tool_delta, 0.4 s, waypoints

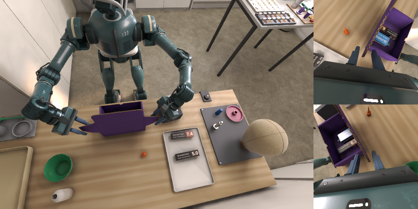R -270 690 203, 61 79 -9, -14 -1 -99, 36. L 56 694 262, -55 79 -29, -47 0 88, 36. Base. Camera 853, 8 89 44, 100 -9 0

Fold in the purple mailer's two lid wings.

R500500501500500500500 L500500502500500500500 B500500500
